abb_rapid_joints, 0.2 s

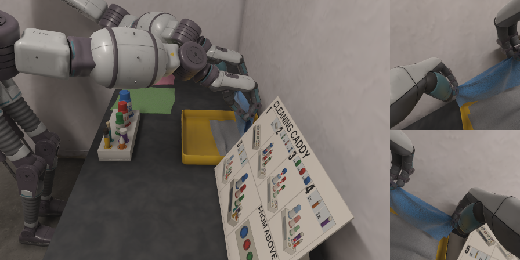R joints 82 51 -77 79 33 -34 54, 928 -379 169, 35 0 -94, 94 -2 35, 0, tips 22 52 151, 28 70 154, 6 57 150. L joints 72 -1 -58 64 -1 -64 59, 926 -178 171, 34 0 -94, -94 0 -34, 0, tips 23 -58 151, 29 -77 153, 6 -66 154. Torso joints 528. Base. Camera 716 -1167 611, 6 84 -54, 100 -4 6
T_ROB_R: MoveAbsJ [81.5,51.3,-77.1,78.7,33.2,-34.4,53.8], vmax, fine, tool0;
T_ROB_R: g_MoveTo 0.0;
T_ROB_R: Set_thumb [21.7,52.3,150.9];
T_ROB_R: Set_index [27.7,70.4,153.9];
T_ROB_R: Set_middle [6.5,56.5,150.0];
T_ROB_L: MoveAbsJ [72.3,-1.4,-57.9,63.5,-1.3,-64.4,58.5], vmax, fine, tool0;
T_ROB_L: g_MoveTo 0.0;
T_ROB_L: Set_thumb [23.2,-57.8,150.9];
T_ROB_L: Set_index [29.2,-77.4,153.0];
T_ROB_L: Set_middle [5.6,-65.9,153.8];
Set_torso [527.7];
Set_base [0.0,0.0,0.0];

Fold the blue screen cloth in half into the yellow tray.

T_ROB_R: MoveAbsJ [80.3,51.1,-77.0,77.9,31.8,-33.3,54.7], vmax, fine, tool0;
T_ROB_R: Set_thumb [25.1,75.6,140.7];
T_ROB_R: Set_index [29.1,51.8,146.6];
T_ROB_R: Set_middle [6.9,55.8,148.8];
T_ROB_L: MoveAbsJ [72.0,-1.2,-59.3,62.6,-1.2,-62.9,59.6], vmax, fine, tool0;
T_ROB_L: Set_thumb [25.5,-81.7,138.9];
T_ROB_L: Set_index [29.0,-64.3,148.6];
T_ROB_L: Set_middle [6.9,-57.1,149.0];
Set_base [-0.1,-0.1,0.0];
